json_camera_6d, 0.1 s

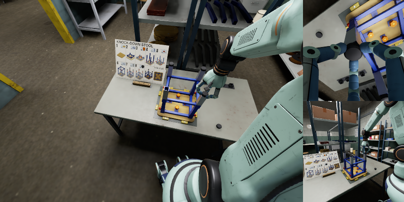R 286 -40 599, -2 56 83, -31 -79 53, 26, tips 0 -22 144, 19 10 144, -17 10 143. Base. Camera 783, 0 -55 -84
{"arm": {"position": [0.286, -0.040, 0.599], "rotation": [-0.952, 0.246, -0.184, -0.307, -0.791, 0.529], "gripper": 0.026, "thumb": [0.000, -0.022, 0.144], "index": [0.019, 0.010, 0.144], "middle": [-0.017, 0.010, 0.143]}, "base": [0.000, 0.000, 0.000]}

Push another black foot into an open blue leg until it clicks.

{"arm": {"position": [0.286, -0.041, 0.598], "rotation": [-0.952, 0.246, -0.184, -0.307, -0.792, 0.527], "gripper": 0.011, "thumb": [0.000, 0.005, 0.129], "index": [-0.016, -0.009, 0.117], "middle": [0.016, -0.009, 0.116]}, "base": [0.000, 0.000, 0.000]}
